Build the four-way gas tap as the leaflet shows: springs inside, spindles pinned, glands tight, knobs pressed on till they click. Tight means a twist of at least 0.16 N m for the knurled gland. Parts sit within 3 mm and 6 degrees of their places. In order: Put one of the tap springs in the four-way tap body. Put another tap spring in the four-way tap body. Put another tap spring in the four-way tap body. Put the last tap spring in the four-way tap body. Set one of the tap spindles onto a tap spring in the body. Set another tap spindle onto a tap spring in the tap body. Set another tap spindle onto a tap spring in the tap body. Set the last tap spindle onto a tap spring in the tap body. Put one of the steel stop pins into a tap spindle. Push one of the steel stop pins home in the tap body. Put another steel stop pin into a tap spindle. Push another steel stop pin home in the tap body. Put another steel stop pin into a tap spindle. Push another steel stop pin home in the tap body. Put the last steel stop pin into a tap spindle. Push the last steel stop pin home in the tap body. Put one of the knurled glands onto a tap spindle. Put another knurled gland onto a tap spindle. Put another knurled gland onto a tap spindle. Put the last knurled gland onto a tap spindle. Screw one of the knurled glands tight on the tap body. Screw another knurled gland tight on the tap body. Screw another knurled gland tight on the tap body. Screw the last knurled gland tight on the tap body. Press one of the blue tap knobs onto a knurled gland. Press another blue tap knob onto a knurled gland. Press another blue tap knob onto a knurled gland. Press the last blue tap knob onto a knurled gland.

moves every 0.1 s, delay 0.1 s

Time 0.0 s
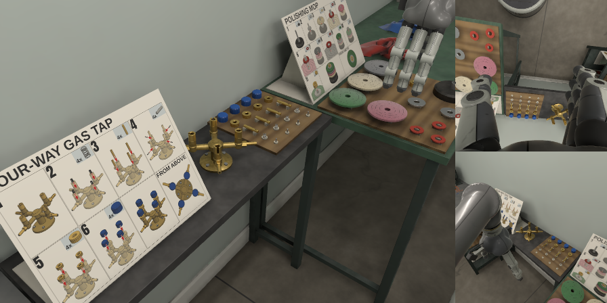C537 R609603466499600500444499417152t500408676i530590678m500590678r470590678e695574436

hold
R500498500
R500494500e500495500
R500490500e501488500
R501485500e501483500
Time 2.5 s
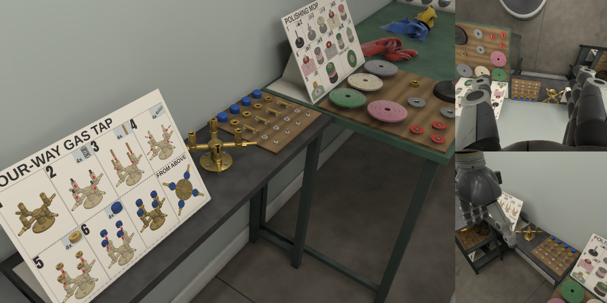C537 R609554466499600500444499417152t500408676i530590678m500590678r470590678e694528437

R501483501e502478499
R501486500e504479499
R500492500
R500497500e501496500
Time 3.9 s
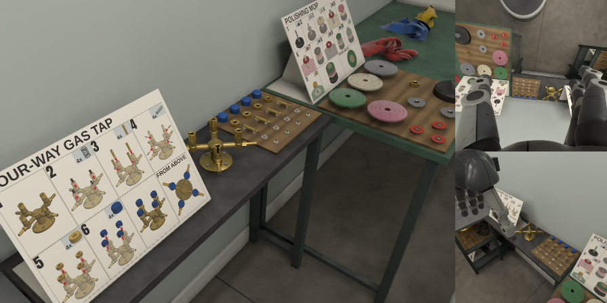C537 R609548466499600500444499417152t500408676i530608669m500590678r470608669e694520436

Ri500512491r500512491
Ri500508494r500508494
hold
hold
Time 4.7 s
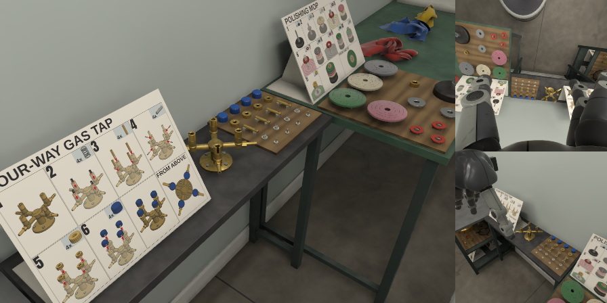C537 R608548462499600500446499416152t500407676i530625657m500590678r470625657e694520434

R500500499 B500500536
B500500543
B500500550
R500499499 B500500555
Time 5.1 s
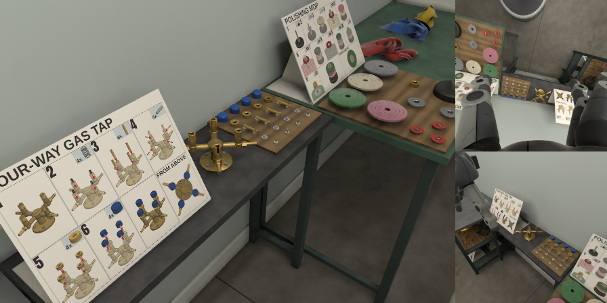C537 R603548444499600500457499410152t500407676i530625657m500590678r470625657e691520426

B500500561
R500500499 B500500566
B500500570
B500500574
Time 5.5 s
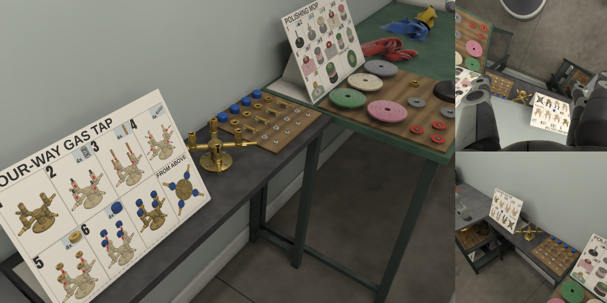C537 R598548414499600499475499403152t500407676i530625657m500590678r470625657e688520413

B500500577
B500500579
B500500580
B500500580
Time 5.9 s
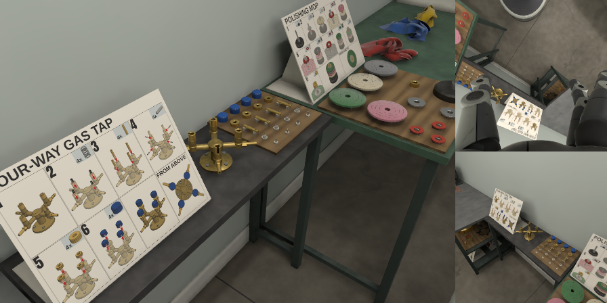C537 R601548376499600499499499400152t500407676i530625657m500590678r470625657e688520397

B500500580
B500500580
B500500577
B500500574
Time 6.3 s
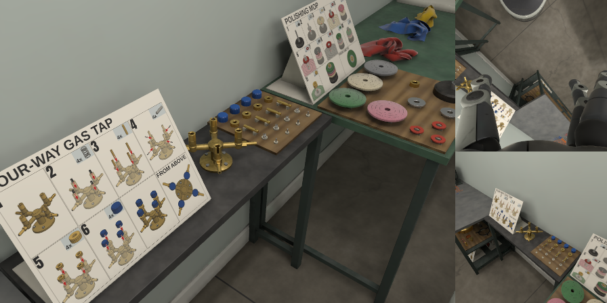C537 R614548340499600499524499403152t500407676i530625657m500590678r470625657e693520382

B500500570
B500500567
B500500562
B500500557
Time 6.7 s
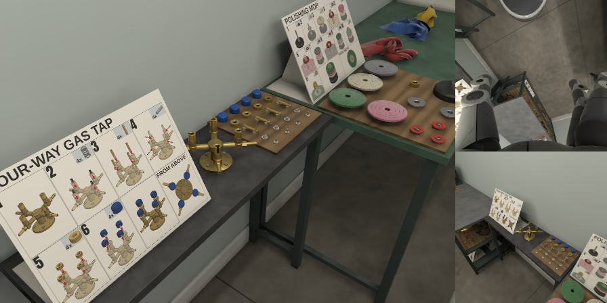C537 R631548311499600499545499410152t500407676i530625657m500590678r470625657e700520370

B500500550
B500500543
R499500501 B500500536
B500500529
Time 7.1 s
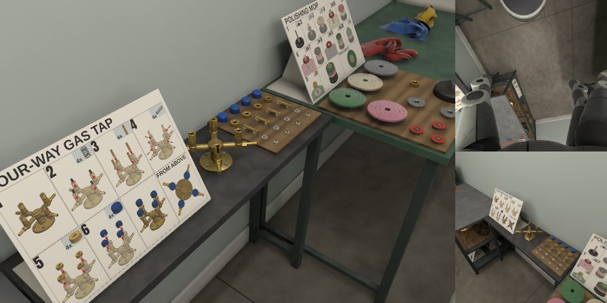C537 R647548294500600499557500418152t500407676i530625657m500590678r470625657e705520363

B500500521
B500500513
R499500501 B501500506
B507500501
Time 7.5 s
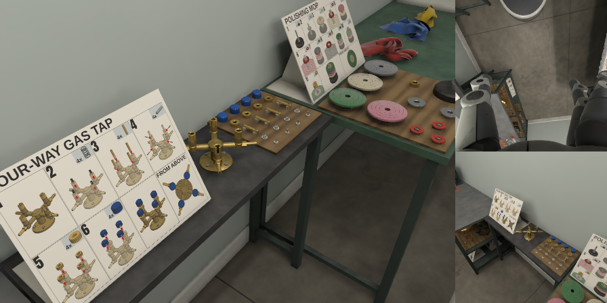C537 R654548289500600499562500422152t500407676i530625657m500590678r470625657e707520361

B520500499
R498501499 B534500499
B546500500
B553500500
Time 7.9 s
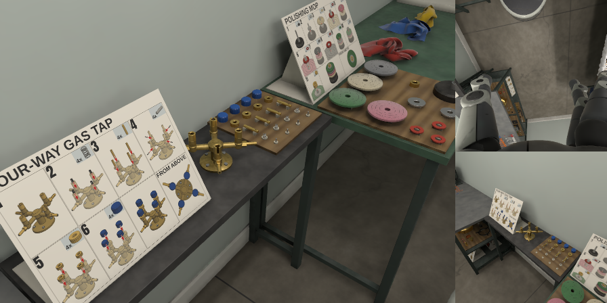C537 R645548282499600499562499422152t500407676i530625657m500590678r470625657e697519352

B556500500
B555500500
B548500500
B538500500
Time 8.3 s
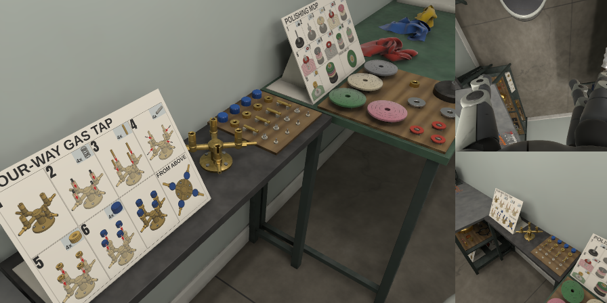C537 R625548267500600499562499422152t500407676i530625657m500590678r470625657e678520337

B525500500
B511500499
B504500496
B506500489
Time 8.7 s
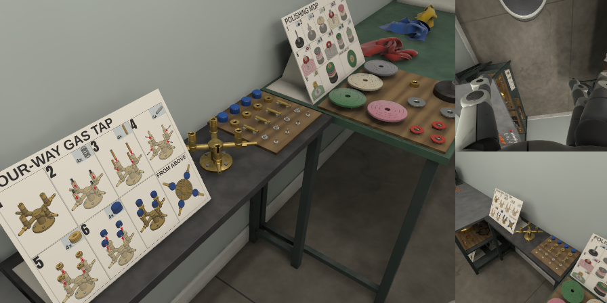C537 R618548261500600499562499421152t500407676i530625657m500590678r470625657e672520333

B511500481
B516500474
R498500501 B520499466
B525499459
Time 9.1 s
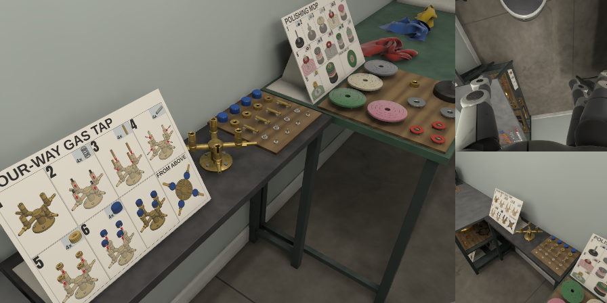C537 R606548265500600499557499418152t500407676i530625657m500590678r470625657e663520333

B529499454
B532498448
B536498441
B540498438
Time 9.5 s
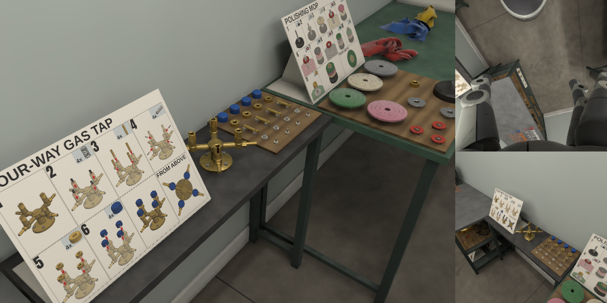C537 R578548276499600499543500410152t500407676i530625657m500590678r470625657e644520335

B542497433
R499500501 B544497428
B546497427
B548496424
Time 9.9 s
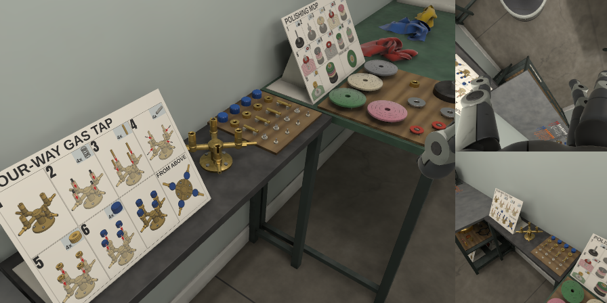C537 R543548299499600499523499403152t500407676i530625657m500590678r470625657e619520342

B549496420
B550496421
B550496421
B550496420
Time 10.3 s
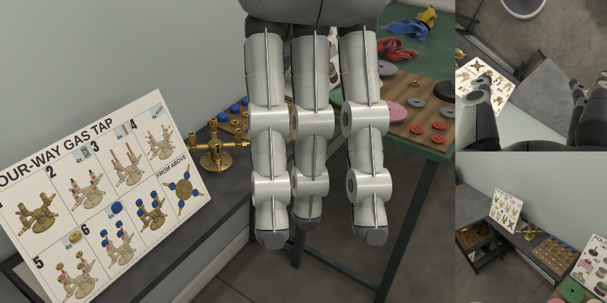C537 R509548333499600499498499400152t500407676i530625657m500590678r470625657e593520356

B549496422
B548496424
B546496427
B544496430
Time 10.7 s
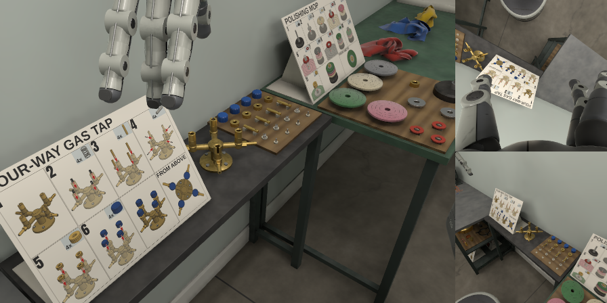C537 R485548375499600500473499404152t500407676i530625657m500590678r470625657e573520376

B542497434
B539497439
B536497442
B533498448
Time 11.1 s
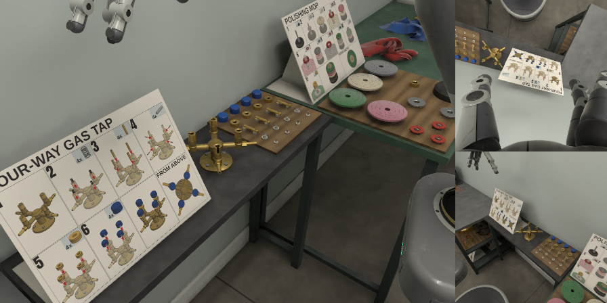C537 R473548413499600500454499411152t500407676i530625657m500590678r470625657e560520395

R501500499 B529498456
B525498461
B520498468
B516499476
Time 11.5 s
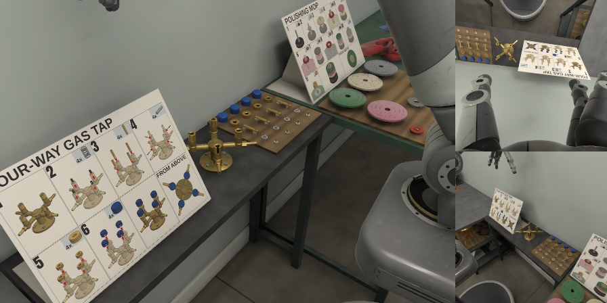C537 R470548440499600500442499419152t500407676i530625657m500590678r470625657e554519409

R500499498 B511499483
B507499489
hold
hold
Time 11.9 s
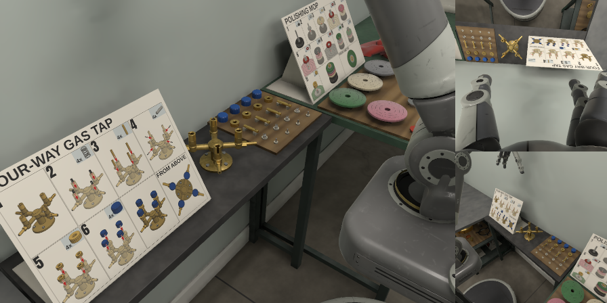C537 R469548449499600500439499421152t500407676i530625657m500590678r470625657e552520413

hold
hold
hold
hold
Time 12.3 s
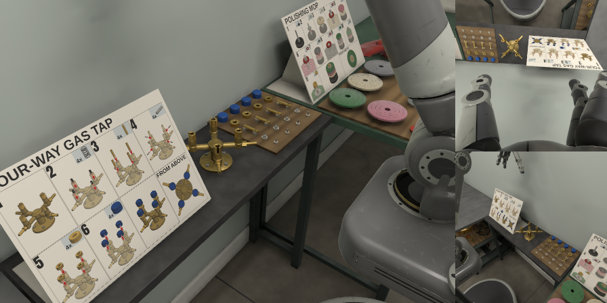C537 R469548449499600500439499421152t500407676i530625657m500590678r470625657e552520413

hold
R501501501t500501500m500499500 B500500500
R504507503500498500500t500503501m500495502
R508515505500495500500t500511504i500497503m500482505r500497503
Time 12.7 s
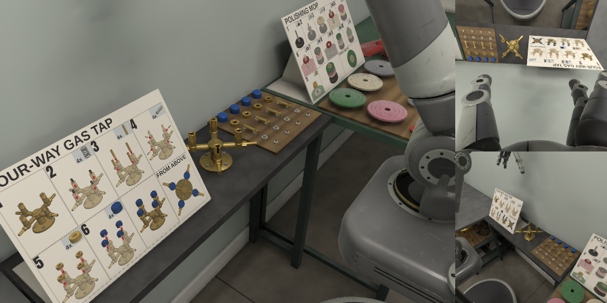C537 R470548449499600500439499421152t500408676i530625657m500590678r470625657e554519413

R512525507500493500500t500504500i500500499m500496500r500500499
R516533510500491500500t500507499i500500499m500496498r500500499
R517535511500490500500t500507498i500502498m500497497r500502498
R517534511500490501500t500508498m500493498
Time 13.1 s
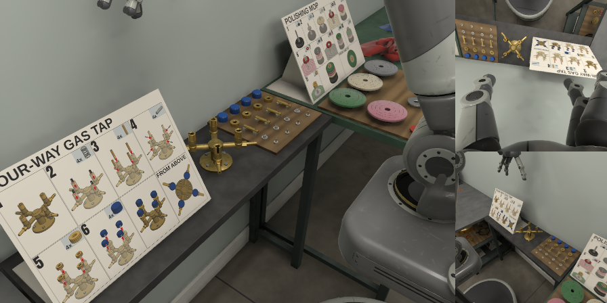C537 R476561453499600500449500414141t500416677i530623658m500580679r470623658e563514411

R517535511500490501500t500508499m500490499
R518534512500491500500t500508499m500490499
R518533512500491500500t500507500m500490500
R517534512500490500500t500507500m500493500
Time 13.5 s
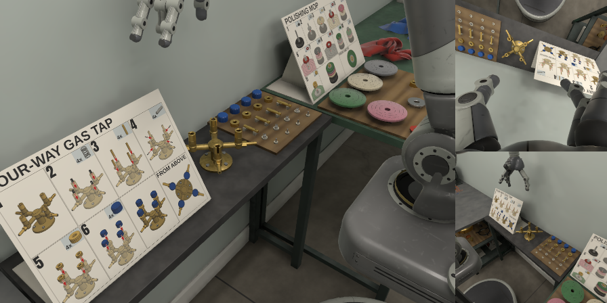C537 R483577458499600499463499407119t500426676i530625656m500569678r470625656e570511410

R518534511500490500500t500507500m500494500
R518534511500490500500t500508500m500492500
R518534511501490500500t500508500m500488500
R517535511501491500500t500509500m500488500
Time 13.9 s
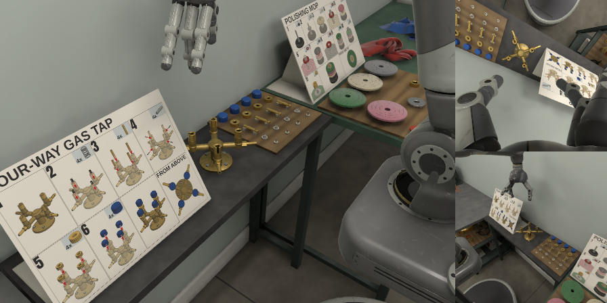C537 R491592463499600499478499402103t500433676i530625656m500560678r470625656e574510409

R517535511500491500500t500508500m500488500
R517535512500490501500t500508500m500488500
R517534512500490501500t500508500m500488500
R517534511500491500500t500508500m500493500
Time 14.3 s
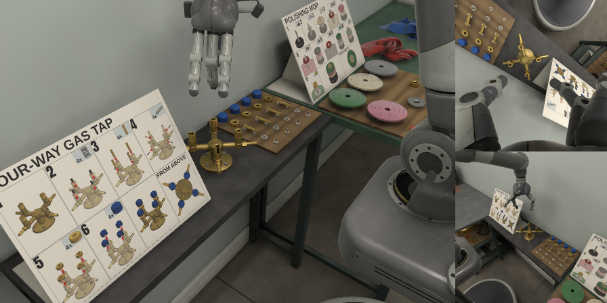C537 R499608468499600499493499400080t500442676i530625657m500545678r470625656e575511412

R517535511500490500500t500509500m500489500
R517535512501490500500t500511500
R517534511501491500500t500511500m500488500
R517533511500491500500t500512500m500488500
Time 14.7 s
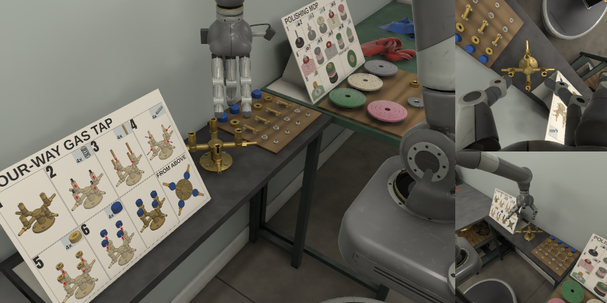C537 R507624473499600499508499400059t500452676i530625657m500534678r470625656e574512416

R516530510500491500500t500512500m500490500
R513525508500493501500t500512500m500495500
R509518505501495501500t500513500m500495500
R506512504501496500500t500513500
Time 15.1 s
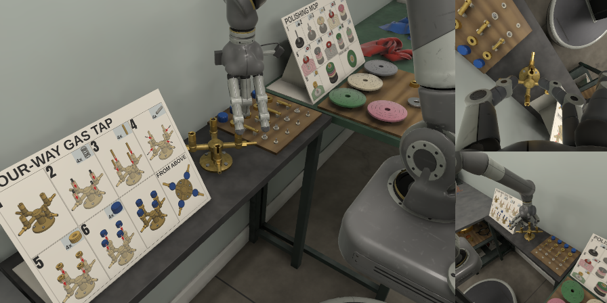C537 R513637477499600499520499402036t500465676i530625657m500524678r470625656e573514421

R503506502t500505499i500499501m500492498r500499501
R501502501t500513495i500494505m500478492r500494505
Rt500503499i500500501m500497499r500500501
Rt500512496i500496503m500488495r500496503
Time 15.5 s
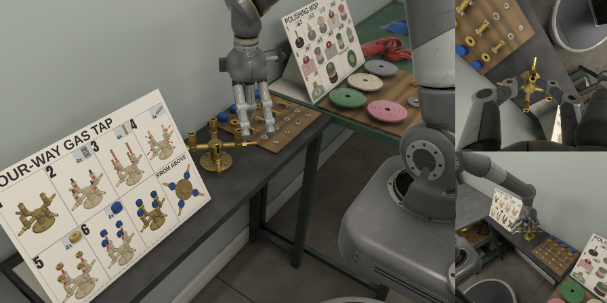C537 R514639478499600499523500403011t500476674i530622659m500510674r470622659e573514421

Rt500499502i500503497m500512504r500503497
Rt500499502
hold
Rm500505502
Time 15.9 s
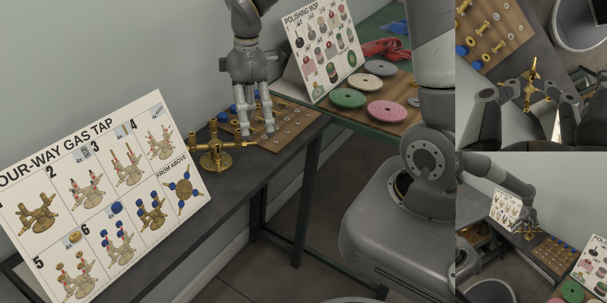C537 R514639478499600499523500403016t500478675i530624657m500518677r470624657e573514421

hold
hold
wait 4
R505504506
R511509512
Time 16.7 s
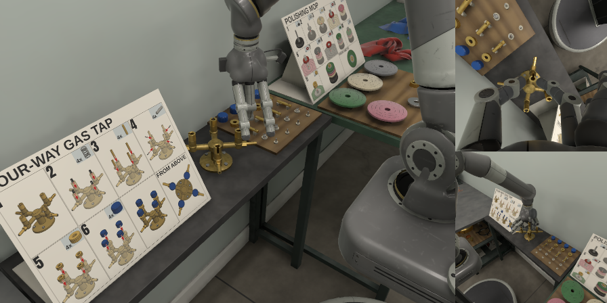C537 R515640479499600500523500403020t500477676i530624657m500521678r470625657e573514422

R517514520
R520517525
R522518527
R522518525
